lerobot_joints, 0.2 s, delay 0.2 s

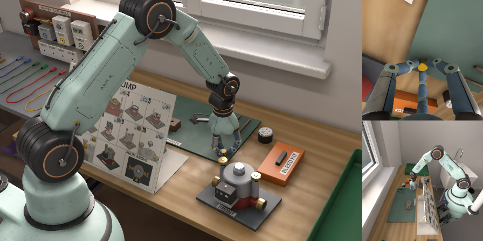R joints 17 40 101 5 32 -17, 469 -151 26, 0 0 -100, 100 -7 0, 19, tips 0 -18 147, 15 9 147, -15 9 147. Torso joints 280. Base. Camera -443 -704 936, 63 50 -59, 57 -82 -7
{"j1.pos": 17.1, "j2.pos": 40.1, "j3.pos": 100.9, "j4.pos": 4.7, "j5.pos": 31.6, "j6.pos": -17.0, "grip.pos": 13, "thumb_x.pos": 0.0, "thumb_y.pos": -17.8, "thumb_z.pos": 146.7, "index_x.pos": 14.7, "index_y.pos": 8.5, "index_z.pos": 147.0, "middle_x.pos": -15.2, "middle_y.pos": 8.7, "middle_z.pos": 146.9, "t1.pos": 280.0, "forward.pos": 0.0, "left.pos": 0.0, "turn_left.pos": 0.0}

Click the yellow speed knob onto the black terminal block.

{"j1.pos": 17.3, "j2.pos": 38.2, "j3.pos": 101.3, "j4.pos": 4.5, "j5.pos": 33.0, "j6.pos": -17.0, "grip.pos": 1, "thumb_x.pos": 0.0, "thumb_y.pos": -7.8, "thumb_z.pos": 141.7, "index_x.pos": 0.7, "index_y.pos": 0.5, "index_z.pos": 139.0, "middle_x.pos": -1.2, "middle_y.pos": 0.7, "middle_z.pos": 138.9, "t1.pos": 280.0, "forward.pos": 0.1, "left.pos": 0.1, "turn_left.pos": 0.0}
